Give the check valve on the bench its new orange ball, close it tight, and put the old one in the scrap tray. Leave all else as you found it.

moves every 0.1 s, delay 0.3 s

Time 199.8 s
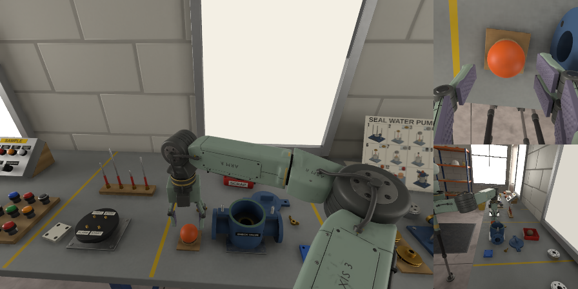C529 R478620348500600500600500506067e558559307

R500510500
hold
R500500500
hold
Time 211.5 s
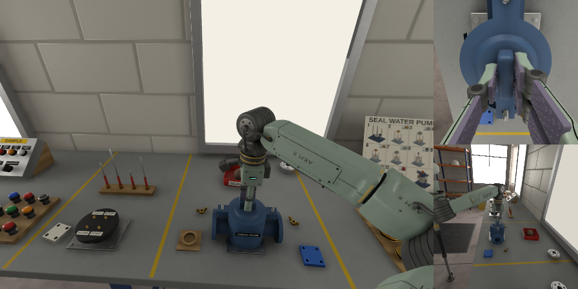C529 R521605353500600500506500600020e577562284

hold
R500493500
R500480500
R509472502500504500500
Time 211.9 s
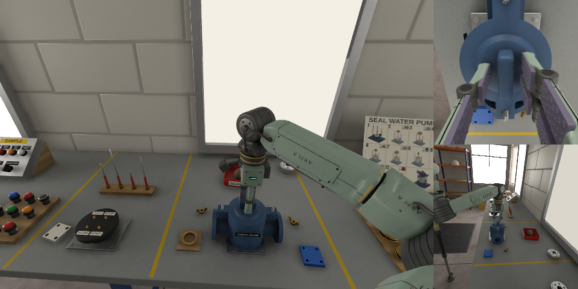C529 R521605353500600500506500600034e577562284

R524473506500512500503
R539481510500518500500
R547492512500520500500
R552499514500520500500
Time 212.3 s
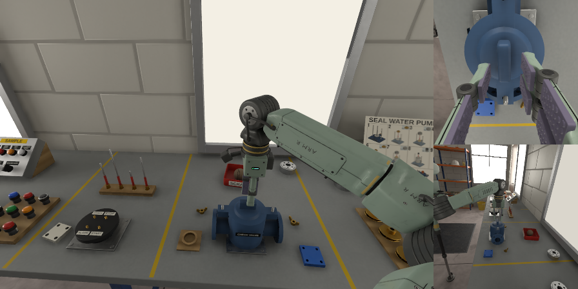C529 R524597354500600500511500599034e576559284

R553500514500520500500
R551504513500519500500
R549513513500520499500
R540526511500520499500
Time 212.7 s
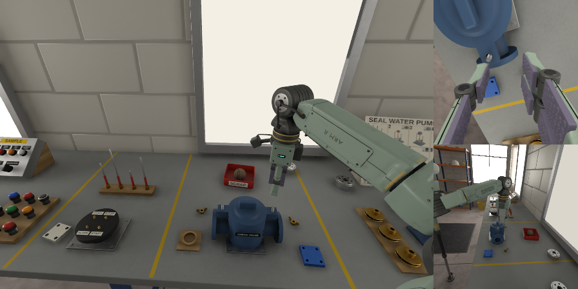C529 R544593359499600500539500592037e577557279

R525540507500519499500
R512548503500519499500
R504550501500518499500
R500546500501514500500
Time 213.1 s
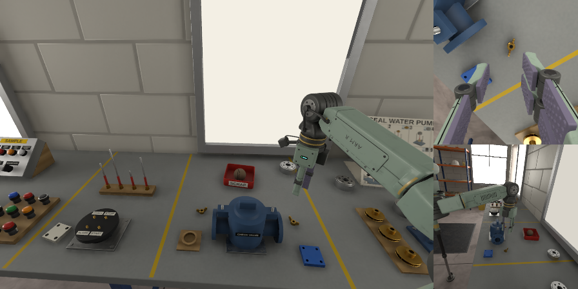C529 R563601364499600500564501577037e579559278

R499539500501509500500
R499526500
R500511500
hold
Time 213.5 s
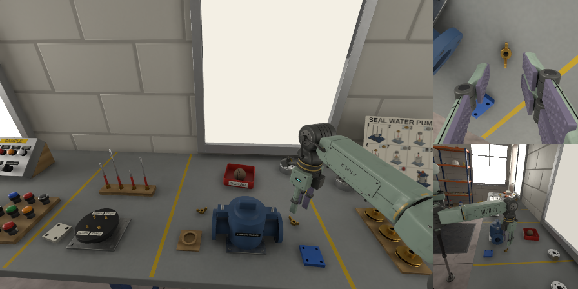C529 R565621364499600500580501560037e582568276

hold
R500500500
R500507500500500500491
R500519500
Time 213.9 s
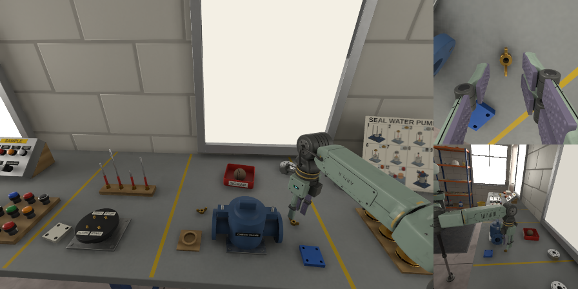C529 R565626364500600500581500558037e583571276

R500526500
R500525500
R500518500
R500508500
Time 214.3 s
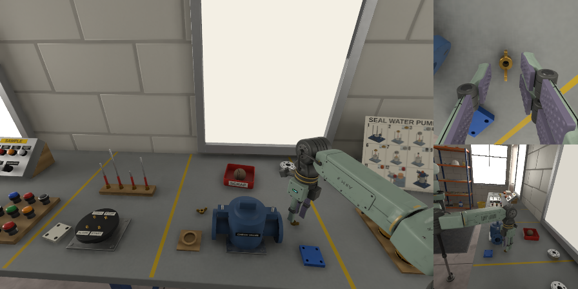C529 R565631364500600500581500558030e583573276

hold
hold
R500500500500500500487
hold
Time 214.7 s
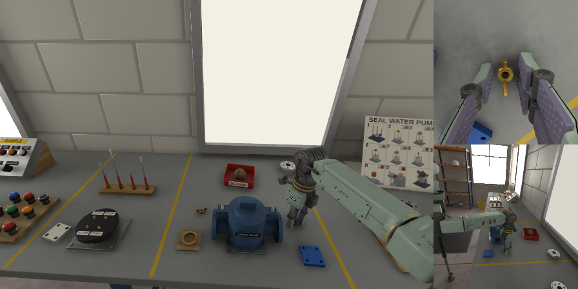C529 R565637364500600500581500558028e583577276

hold
hold
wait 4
R500493500
R500480500
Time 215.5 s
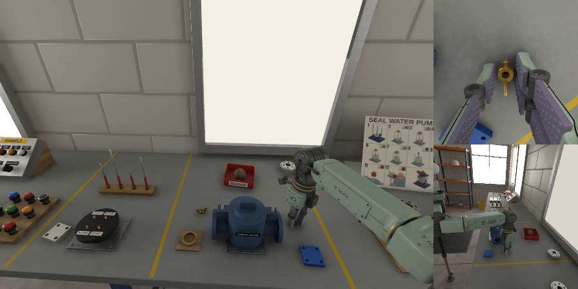C529 R565637364500600500581500558018e583577276

R500466500
R500456500
R500450500500491500500
R500449500500474500500
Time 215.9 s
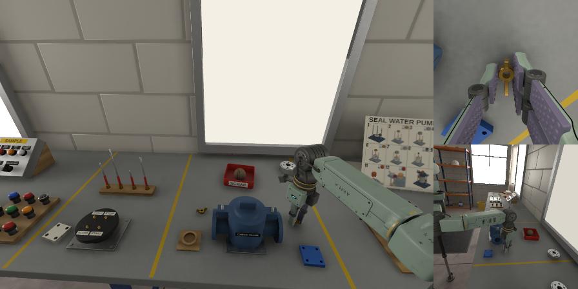C529 R565633364500600500581500558016e583575276

R494451497500463500500
R483456492500459500500
R471468486500459500500
R462483481500460499500e498485493
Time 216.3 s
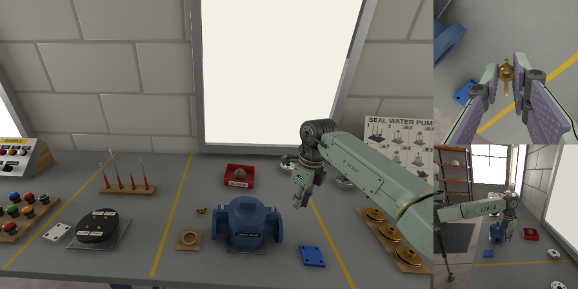C529 R565613364500600501570500571016e581565276

R460495479499463500500e499487492
R462500480499466500500
R470505485499473501500
R481512491500484501500
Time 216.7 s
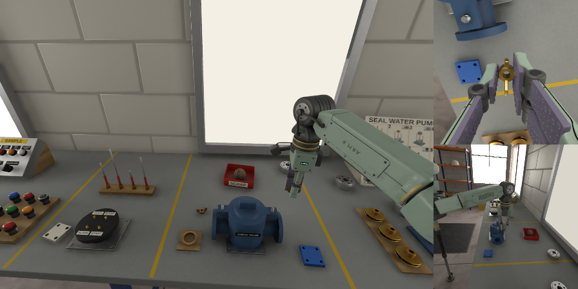C529 R554599359500600501517499599016e580558275

R490513496500493501500
hold
hold
hold
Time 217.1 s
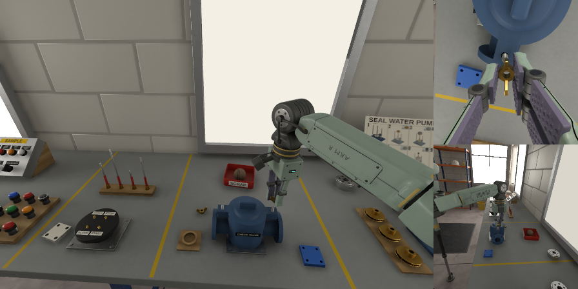C529 R541601352500600500478500598016e581559273

R500502499500500500492
R500504499500500500492
R500506499500500500492
R500507500
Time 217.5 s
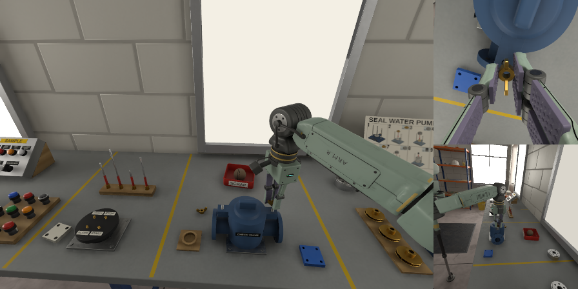C529 R540602352500600500476500597016e581560273

R500508500
R500508500
hold
hold
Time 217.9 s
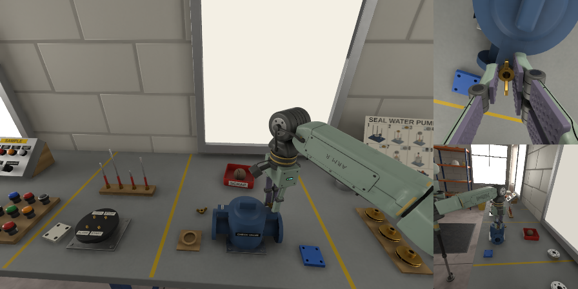C529 R540605352500600500476500597015e581561273

R500501500500520500500
R500501500500539500500
R500501500500548500500
R500501500499549500500
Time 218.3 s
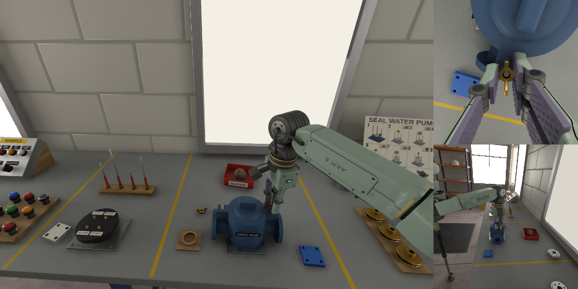C529 R540607352500600500479500598015e582562273

R500501500499549500500
R500501499500548500500
R500501499500548500500
R500501499499548500500e499499500
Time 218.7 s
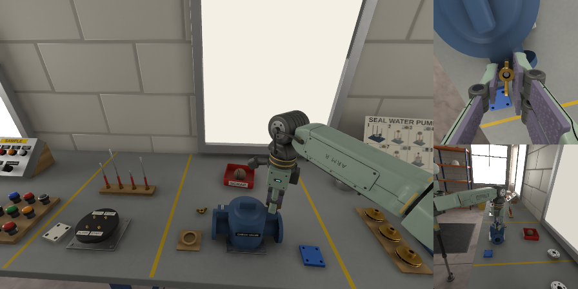C529 R540607352500600500547500588015e581557272

R500501499499549500500
R500501499499546500521e500500500
R500501499499530500500
hold
